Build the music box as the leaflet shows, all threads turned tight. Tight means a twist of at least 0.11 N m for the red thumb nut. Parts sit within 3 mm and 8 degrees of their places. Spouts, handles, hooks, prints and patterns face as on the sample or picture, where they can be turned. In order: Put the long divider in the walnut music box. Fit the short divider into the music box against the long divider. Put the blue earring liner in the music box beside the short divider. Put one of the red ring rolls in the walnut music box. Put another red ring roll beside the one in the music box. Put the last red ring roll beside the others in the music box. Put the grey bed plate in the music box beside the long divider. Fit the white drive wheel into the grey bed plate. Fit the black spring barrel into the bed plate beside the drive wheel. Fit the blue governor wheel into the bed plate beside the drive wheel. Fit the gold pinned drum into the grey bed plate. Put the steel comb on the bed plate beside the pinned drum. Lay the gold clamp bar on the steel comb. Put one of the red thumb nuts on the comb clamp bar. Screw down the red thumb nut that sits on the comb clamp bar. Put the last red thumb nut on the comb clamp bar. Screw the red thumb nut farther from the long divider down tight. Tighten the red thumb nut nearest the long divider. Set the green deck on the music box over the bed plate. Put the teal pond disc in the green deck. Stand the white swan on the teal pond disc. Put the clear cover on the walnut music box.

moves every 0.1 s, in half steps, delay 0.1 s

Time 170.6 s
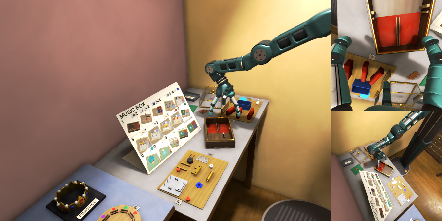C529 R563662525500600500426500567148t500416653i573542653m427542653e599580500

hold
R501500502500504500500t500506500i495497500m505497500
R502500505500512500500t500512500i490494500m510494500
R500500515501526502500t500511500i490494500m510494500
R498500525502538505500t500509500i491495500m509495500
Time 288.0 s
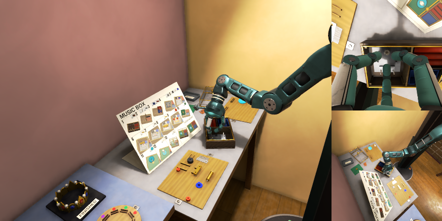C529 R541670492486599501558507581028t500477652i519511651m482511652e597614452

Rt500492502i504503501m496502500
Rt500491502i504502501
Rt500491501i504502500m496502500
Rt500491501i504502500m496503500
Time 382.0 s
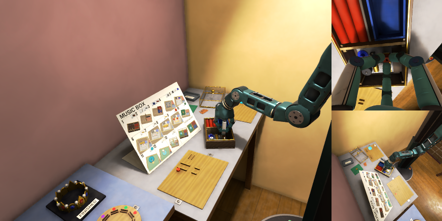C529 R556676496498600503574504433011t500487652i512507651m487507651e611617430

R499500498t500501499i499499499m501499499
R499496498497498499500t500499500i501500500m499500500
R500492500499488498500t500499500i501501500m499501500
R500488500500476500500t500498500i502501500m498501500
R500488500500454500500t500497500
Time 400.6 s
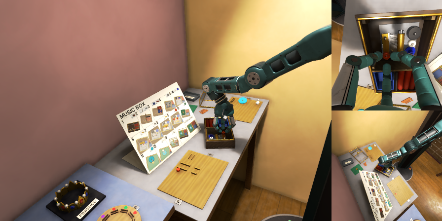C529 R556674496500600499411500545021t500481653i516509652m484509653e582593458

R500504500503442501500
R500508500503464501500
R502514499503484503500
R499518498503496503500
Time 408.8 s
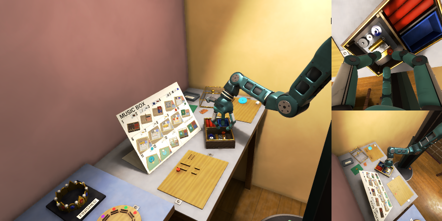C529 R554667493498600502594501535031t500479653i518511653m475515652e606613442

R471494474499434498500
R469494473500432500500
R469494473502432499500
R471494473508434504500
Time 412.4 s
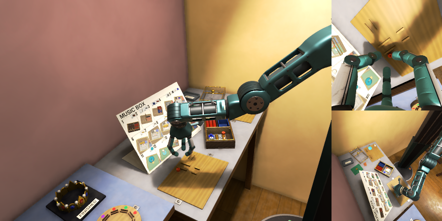C529 R500664446500600500494500400032t500478653i519511653m475515652e563594420

R469500473500432500500
R472500476498440501500
R480502482498452501500
R487500488501466502500
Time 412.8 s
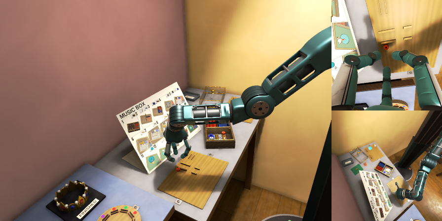C529 R495664441501600500537500407032t500478653i519511653m475515652e566596418

R491500493501478502500
R496500495
hold
hold
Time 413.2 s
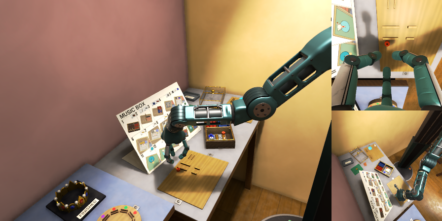C529 R493664440500600500546500411032t500478653i519511653m475515652e567597418

hold
R500504500
R500518500e498516501
R500534500e500534500
R500542500e500544500
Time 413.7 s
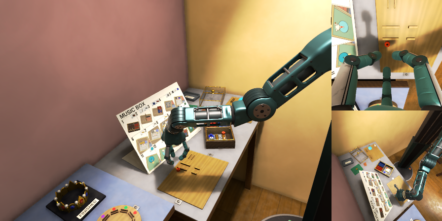C529 R494668440500600500545500411032t500478653i519511653m475515652e566600418

R498536501e500540500
R500522500e500526500
Re500510500
hold
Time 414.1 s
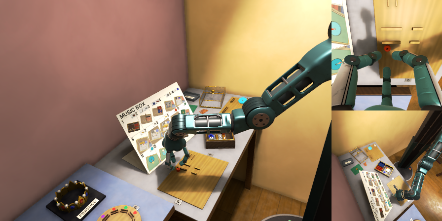C529 R493673440500600500545500411032t500478653i519511653m475515652e567606418

hold
hold
hold
R500512500
R500524500500498500500
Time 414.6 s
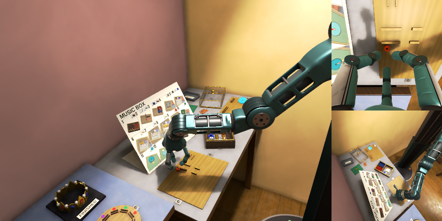C529 R493673440500600500545500411032t500478653i519511653m475515652e566606418

R502538499
R500544500
R499536498
R499522498500500500500
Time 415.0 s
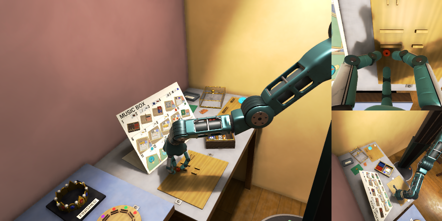C529 R494681440500600500546500411032t500478653i519511653m475515652e564603418

R502512499
hold
R500502500
Rt500499500
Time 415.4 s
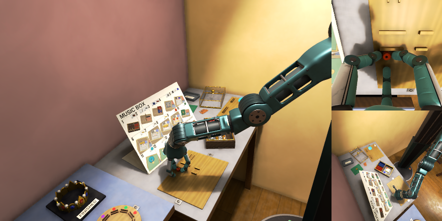C529 R494683440500600500546500411031t500479653i518511653m475515652e563603418

Ri501501500
Rt500506499i497498500
Rt500504501
Rt500504501
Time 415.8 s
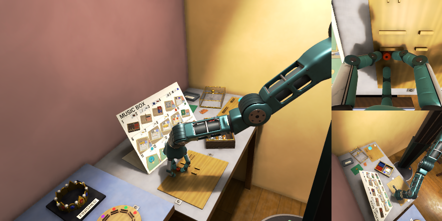C529 R494683440500600500546500411028t500482652i517510653m475514652e563602418

Rt500503500
Rt500504499
Rt500504499i498499500
hold
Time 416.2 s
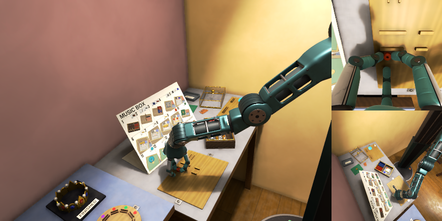C529 R494683440500600500546500411026t500485653i516509653m475514652e563602418

hold
Rt500501499
Rt500500498
Rt500499498
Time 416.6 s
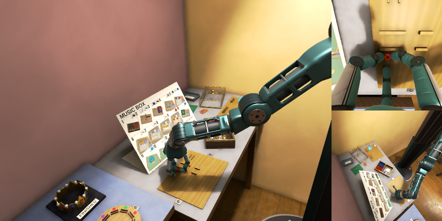C529 R494683440500600500546500411026t500484652i516509653m475514652e563602418

Rt500499499
Rt500499500
Rt500501501
Rt500504500
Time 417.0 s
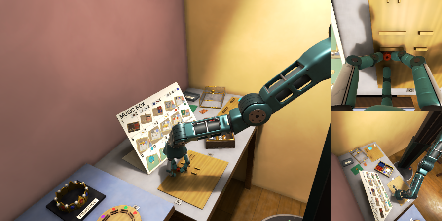C529 R494683440500600500546500411027t500483652i516509653m475514652e563602418

R500498500t500505500
R500490500t500505500
R500476500
R500464500t500502500
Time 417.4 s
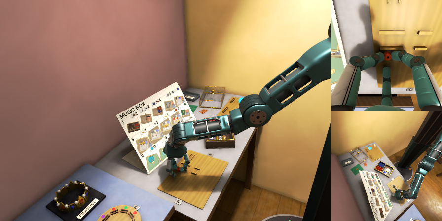C529 R494681440500600500546500411025t500486653i517510654m475514652e565604418

R500458500t500499499
R500458500t500497498
R500468500
R500480500t500498498
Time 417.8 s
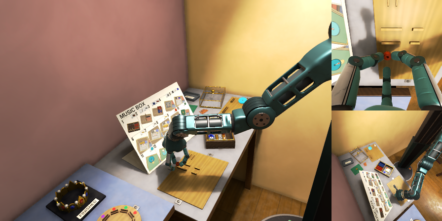C529 R494673440500600500546500411027t500483652i516509654m475514652e567606418

R500490500
R500496500
hold
hold
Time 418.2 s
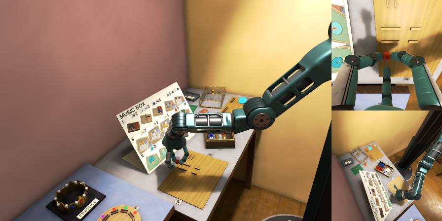C529 R494671440500600500546500411027t500482651i516509653m475514652e567606418

R500498500
R499488498e500488500
R499472498e500470500
R500456500e500458500
R500448500e500456500
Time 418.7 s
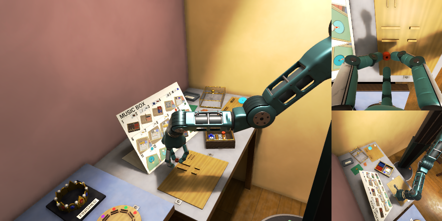C529 R493667439500600500546500411027t500482651i516509653m475514652e567601418

R502448499e500458500
R502456499e500458500
R500472500e498458501
hold
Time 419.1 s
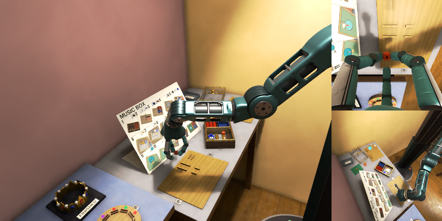C529 R494657439500600500546500411027t500482651i516509653m475514652e567592418

hold
hold
R500498500
hold
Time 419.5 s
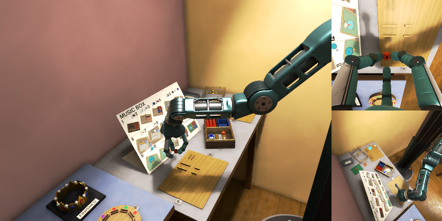C529 R493656440500600500546500411027t500482651i516509653m475514652e567591418

R503498503
R512498510500502500500
R527500520500504500500
R546500532500508500500
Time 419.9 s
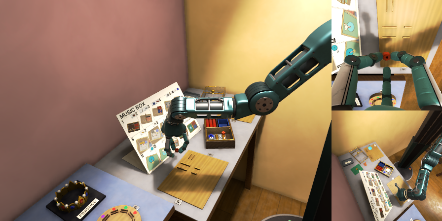C529 R496656442500600500545500411027t500482651i516509653m475514652e569594418

R562500545500512500500
R574500556500514500500
R581500562500516500500
R585500562499516498500
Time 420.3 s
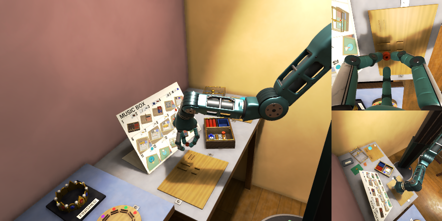C529 R511656452500600500536500407027t500482651i516509653m475514652e582602422

R583500563499516498500
R583502563502516499500
R583504561502516499500
R583512561500516500500
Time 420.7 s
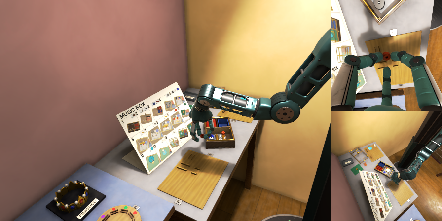C529 R528657466500600500525500403027t500482651i516509653m475514652e594608424

R581520562499516498500
R579532558501514497500
R574540556502514499500
R565546548500512500500
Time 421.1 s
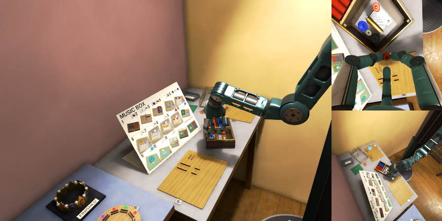C529 R545663478500600500514500401027t500482651i516509653m475514652e603611426

R551542539500510500500
R536532527502506499500
R523520515502504499500
R511508507
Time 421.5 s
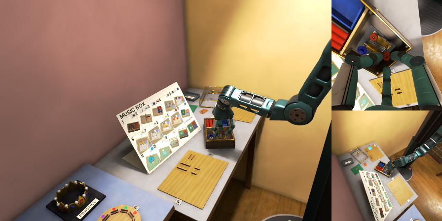C529 R553670484500600500509500400027t500482651i516509653m475514652e607611426

hold
hold
R498504501500502500500
R498510501
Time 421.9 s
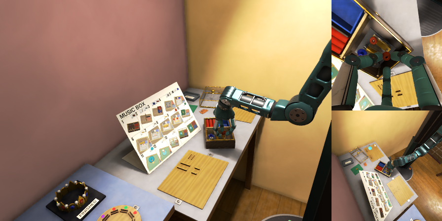C529 R554670485500600500508500400027t500482651i516509653m475514652e607611426

R500514500
R500516500
R500512500
hold
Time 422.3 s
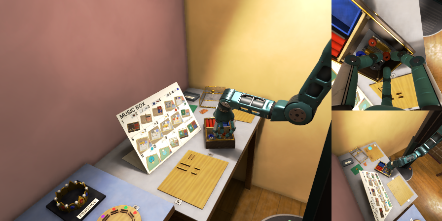C529 R554673485500600500508500400027t500482651i516509653m475514652e607611426

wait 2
R501500497
R501500497502502499500
R499502498502504499500
R499502498500506500500
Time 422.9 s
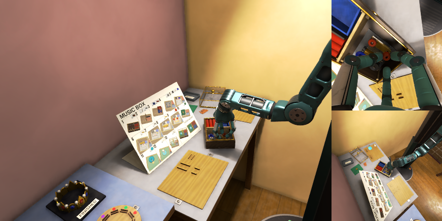C529 R554673485500600501507501400027t500482651i516509653m475514652e607611426

R500504500500510500500
R499504503500516500500
R499504503500524500500
R499504503500530500500
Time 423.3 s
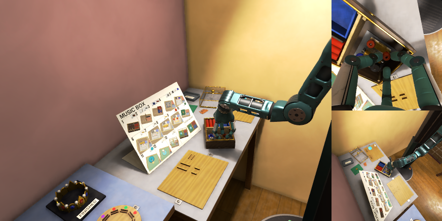C529 R554674485500600500498500400027t500482651i516509653m475514652e605611427

R498504501500534500500
R499502503500538500500
R499502503500538500500
R499502503500538500500
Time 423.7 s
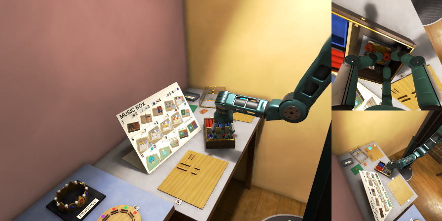C529 R553675485500600500472500404027t500482651i516509653m475514652e601609430

R501502502499538498500t500503501
R499502503500538500500i498499500
R499504503500532500500t500503501
R501502502500524500500t500504501
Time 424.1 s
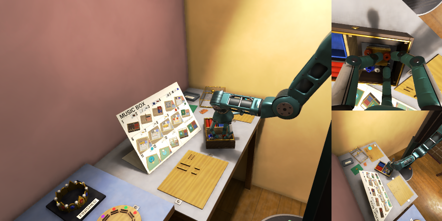C529 R553676486500600500447500415026t500483652i516509654m475514652e596607433

R500502500500516500500
R500500500500510500500
hold
Rt500503498
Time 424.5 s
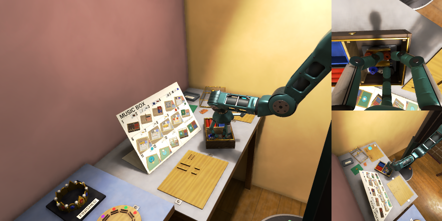C529 R553676486500600500438500421025t500484654i516509654m475514652e595606434

hold
hold
Rt500496499i503502499
hold
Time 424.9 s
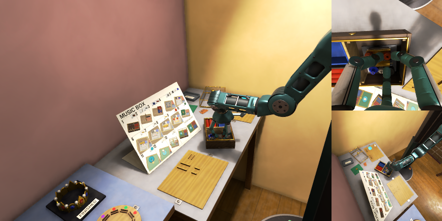C529 R553676486500600500438500421025t500484653i516509654m475514652e595606434

Rt500496499
Rt500495500i503502499
Rt500495501
Rt500497501
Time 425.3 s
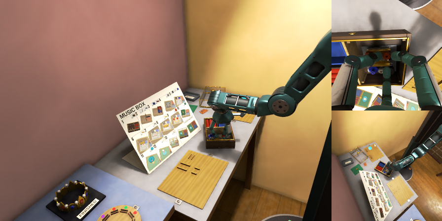C529 R553676486500600500438500421030t500479652i517510652m475514652e595606434

Ri505503501
Ri506503502
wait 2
R501500497i503502502
R503496497i502501501
R507492495503500501500i501501501
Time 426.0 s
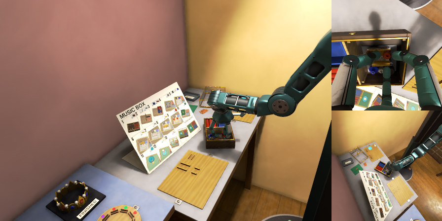C529 R553675486500600500438500421033t500477653i519511652m475514652e595606434

R507492497503500503500i501500501
R508492499503500503500i500500501
R506494500i499499500
Rt500501500
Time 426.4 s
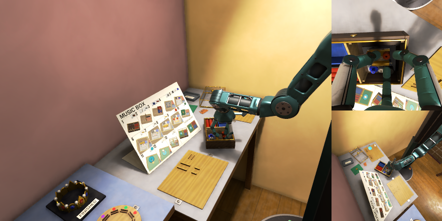C529 R555674485499600502438501421034t500477653i520512653m475514652e598608432

hold
hold
R500500500
Rt500503499i498499499m502499500
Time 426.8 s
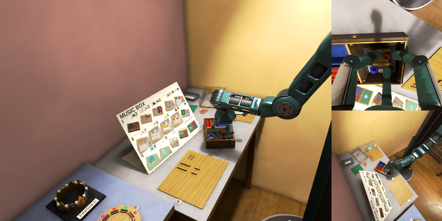C529 R555674485499600502438501421032t500478653i519511653m475514652e598608432

R500500500499500498500m507496500
R500500500497498497500i497498499m502499500
R498500501497488497500t500505498i493496497m505497498
R501500502499476498500t500501500i499500500m503498500
R500500500500454500500
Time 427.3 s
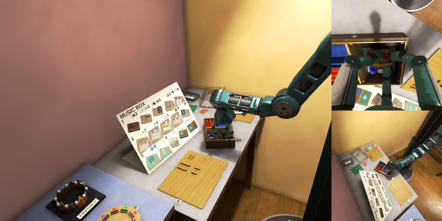C529 R555674486501600500443501418022t500482651i514508651m480512652e598608432

R502500499500436500500m502499501
R502500499500428500500t500501500i499499500m501499499
R500498500501426502500t500505498i493496497m506496497
R500500500501426502500t500501500i499500500m502499500
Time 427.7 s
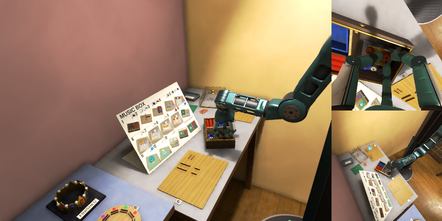C529 R555674485501600500485500401021t500482652i515509652m482510652e605611427

R500500500500426500500t500498501i502501501
R500500500500428500500
R500500500500430500500i503502501
R502502499500446500500
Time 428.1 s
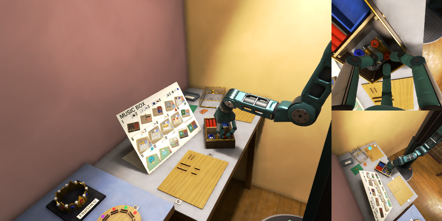C529 R555674485500600500537500407020t500481652i515509652m484509652e611612425

R502506499500466500500
R502514499500484500500
R502518499
R500514500
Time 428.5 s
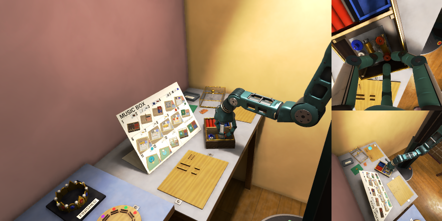C529 R555675485500600501557500418021t500481652i517510652m485509652e612613425

Rm498501501
hold
hold
Rt500505500i496498500m502499501
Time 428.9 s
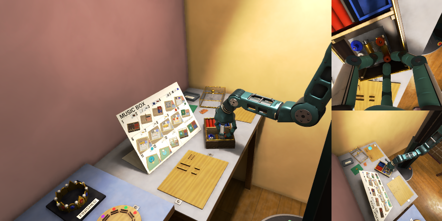C529 R555676486500600500557500418020t500481653i516509652m485509652e612612425

R502510499500504500500
R502510499501506497500t500505500m503498501
R501506497501510497500t500501499i499499499m500500499
R501506497500518500500t500504497i494496496m506497496
